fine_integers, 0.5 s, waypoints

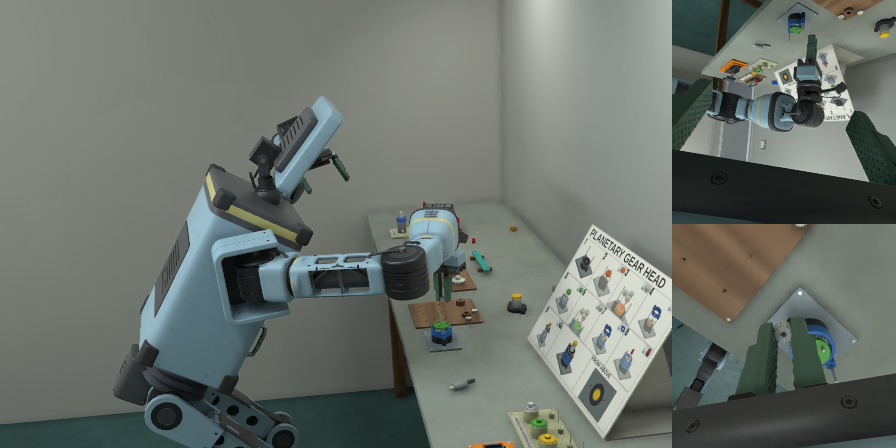R 539 -158 898, 1 1 -100, 70 -72 0, 13. L 325 152 1154, 29 -73 -62, 95 29 12, 110. Base. Camera -54 -1865 1645, 18 94 -29, 97 -21 -8
53894,-15808,89779,-29051,-11804,-196,1292,32516,15157,115358,14215,18030,-5566,11000,0,0,0

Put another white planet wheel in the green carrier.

50675,-22153,89331,-28522,-13129,-77,44,32511,15183,115357,14214,18038,-5556,11000,0,2,0
